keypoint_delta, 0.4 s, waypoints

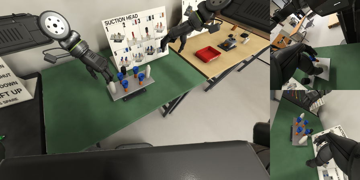R 168 286 406, 0 100 0, -99 0 16, 60, tips 12 3 104, 20 76 106, 5 76 105, -8 34 56, -18 33 50. L -135 320 261, 0 100 1, -94 0 33, 44, tips 13 -11 104, 20 -68 106, 5 -68 105, -8 -34 54, -17 -32 48. Base. Camera 509, 0 84 54, 100 0 0

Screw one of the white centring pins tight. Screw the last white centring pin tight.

R499499499504501498495500502t500501500i500500500m500500500r500500500l500500500 L455468451483500496517499502t500508500i500492500m500493500r500500501l500500501 B500500500
